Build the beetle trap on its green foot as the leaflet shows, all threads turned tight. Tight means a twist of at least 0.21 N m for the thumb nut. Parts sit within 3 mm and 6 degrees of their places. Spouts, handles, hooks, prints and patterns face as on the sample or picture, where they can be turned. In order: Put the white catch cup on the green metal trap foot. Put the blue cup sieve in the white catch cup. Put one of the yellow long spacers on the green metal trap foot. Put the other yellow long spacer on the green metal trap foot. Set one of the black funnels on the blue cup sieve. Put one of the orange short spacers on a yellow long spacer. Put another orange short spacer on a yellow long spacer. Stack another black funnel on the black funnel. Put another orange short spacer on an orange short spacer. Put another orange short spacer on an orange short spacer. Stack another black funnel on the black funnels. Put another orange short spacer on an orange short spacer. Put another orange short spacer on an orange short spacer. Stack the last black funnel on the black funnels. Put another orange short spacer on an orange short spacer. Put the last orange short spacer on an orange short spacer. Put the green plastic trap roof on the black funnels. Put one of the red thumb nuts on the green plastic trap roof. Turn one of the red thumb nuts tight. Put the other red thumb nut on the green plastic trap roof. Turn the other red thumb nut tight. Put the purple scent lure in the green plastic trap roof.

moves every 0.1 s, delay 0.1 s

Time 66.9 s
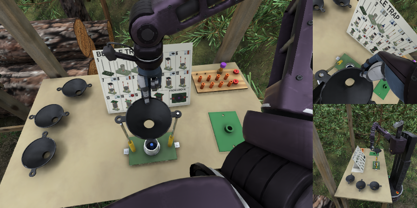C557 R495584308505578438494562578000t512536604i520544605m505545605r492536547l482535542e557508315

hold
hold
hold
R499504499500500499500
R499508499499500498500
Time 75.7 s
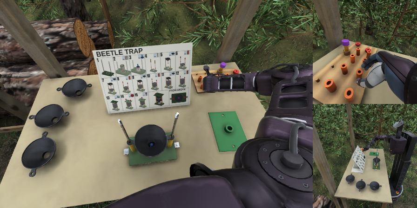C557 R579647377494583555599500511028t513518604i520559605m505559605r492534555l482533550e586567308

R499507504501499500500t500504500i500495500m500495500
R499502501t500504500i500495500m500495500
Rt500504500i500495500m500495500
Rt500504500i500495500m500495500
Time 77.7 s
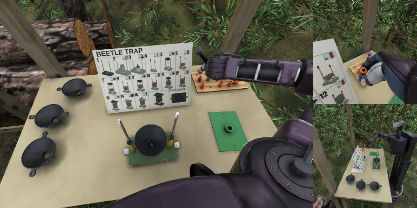C557 R547604363464584541574499567011t513526604i520548605m506550605r491534548l482534544e601553295

R452459471500465499500
R452461470499463499500
R453464469499462500500r499501499l500501500
R456466468499462500500
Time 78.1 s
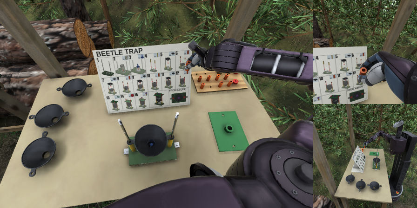C557 R528588351450585519534499594011t513526604i520548605m506550605r492535548l482535543e603549292

R460468466500462500500
R465470464500461500500
R471473462500461500500
R476476462500462499500
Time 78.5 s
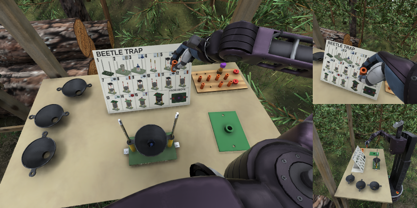C557 R515576336449585491482499598011t513526604i520548605m506550605r491536547l481536543e604547291

R480480462500462499500
R484484461500461500500
R490489460500462500500
R496494460500462500500
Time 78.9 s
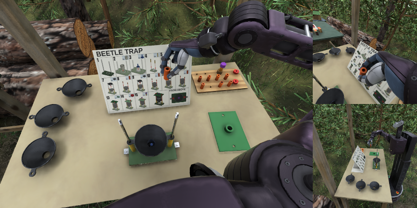C557 R509570319461586468436499577011t513526604i520548605m506550605r491536547l481536543e603546292

R503500460500462500500
R509505461500462500500
R512508465500466499500
R512509470499470499500
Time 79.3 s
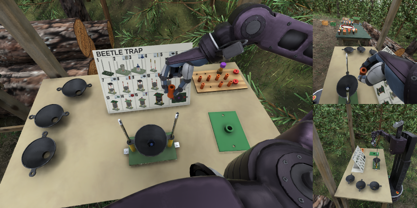C557 R513571304482587455407499536011t513526604i520548605m506550605r491536547l481536543e603547292

R509507478499478500500
R505504486499486500500
R502502493500493500500t500509497i500497499m499495498
Rt500508498m499496499
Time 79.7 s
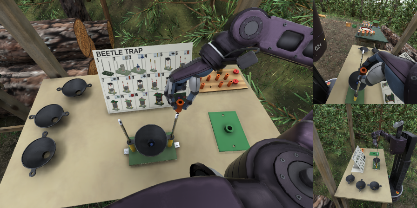C557 R516573297492587451401499514011t513526604i520549605m506550605r491536547l481536543e603547292

Ri500498499
hold
Rt500507498m500495498
R498502500
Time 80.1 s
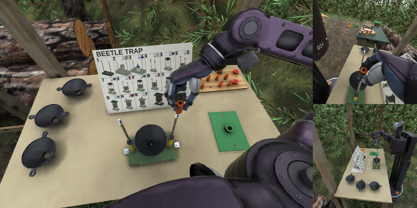C557 R516573297492587451401499514011t512526604i520549605m505551606r491536547l481536543e603547292

R498506499
R498508499
R498507499
R498507499501500500500
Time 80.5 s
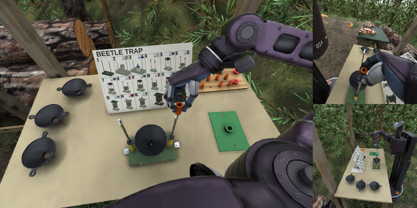C557 R516576297492587451401499514011t512526604i520549605m505551606r491536547l481536543e603548292

R499507500
R499506500
hold
R499501499
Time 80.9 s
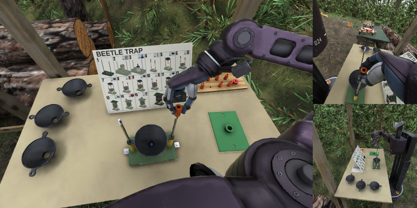C557 R516578297492587452401499514011t512526604i520549605m505551606r491536547l481536543e603548292

hold
hold
R499506500
R499512500
R499515500
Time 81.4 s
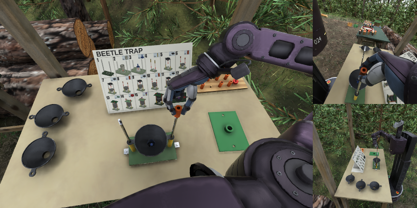C557 R516581297492587452401499514011t512526604i520549605m505551606r491536547l481536543e603548291

R499514499
hold
R499503499
hold
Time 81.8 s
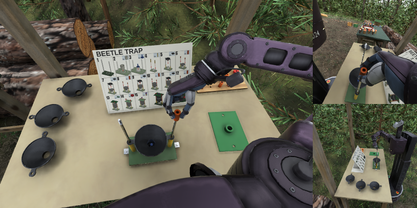C557 R516584297492587452401499514011t512526604i520549605m505551606r491536547l481536543e603549291

Rt501507498m500494497
R499500500
R499504500
R499512500
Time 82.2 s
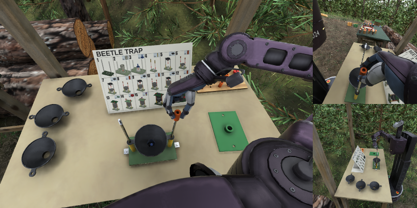C557 R516585297492587452401499514011t513525604i520549605m506550605r491536547l481536543e603549291

R498525500
R498540500
R499551499
R499556499t501509498i499497500
